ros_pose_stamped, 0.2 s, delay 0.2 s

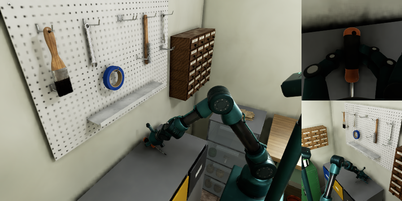R 659 137 33, 64 -20 -74, -17 -98 12, 25, tips 0 -23 144, 35 94 136, 12 20 146, -12 20 146, -35 91 139. Camera 65 928 878, 52 -71 -47, -82 -58 -3
pose: {position: {x: 0.6587, y: 0.1370, z: 0.0328}, orientation: {x: 0.930, y: -0.056, z: 0.352, w: 0.087}}
gripper: {position: 0.0252}
thumb: {thumb_x: 0.0000, thumb_y: -0.0230, thumb_z: 0.1438}
index: {index_x: 0.0345, index_y: 0.0940, index_z: 0.1364}
middle: {middle_x: 0.0115, middle_y: 0.0204, middle_z: 0.1462}
ring: {ring_x: -0.0115, ring_y: 0.0203, ring_z: 0.1462}
little: {little_x: -0.0345, little_y: 0.0907, little_z: 0.1386}

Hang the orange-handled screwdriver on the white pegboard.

pose: {position: {x: 0.6530, y: 0.1367, z: 0.0685}, orientation: {x: 0.931, y: -0.055, z: 0.351, w: 0.087}}
gripper: {position: 0.0102}
thumb: {thumb_x: 0.0000, thumb_y: -0.0073, thumb_z: 0.1382}
index: {index_x: 0.0345, index_y: 0.0839, index_z: 0.1424}
middle: {middle_x: 0.0115, middle_y: 0.0077, middle_z: 0.1422}
ring: {ring_x: -0.0115, ring_y: 0.0074, ring_z: 0.1422}
little: {little_x: -0.0345, little_y: 0.0847, little_z: 0.1426}
